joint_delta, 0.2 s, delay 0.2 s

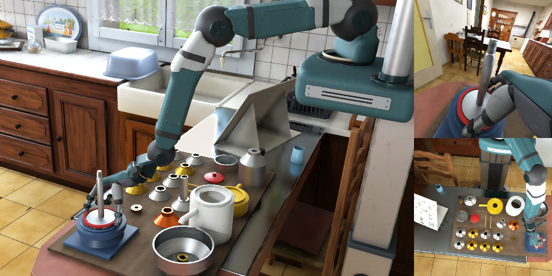R joints -31 90 76 -32 45, 582 348 83, 3 51 -86, 100 -6 0, 65, tips 15 -9 124, 15 97 125, 6 44 64. Torso joints 980. Camera -49 1162 750, 35 -85 -39, -91 -40 6

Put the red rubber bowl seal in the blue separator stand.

R501500500500499503t500497500i500504500m500500500
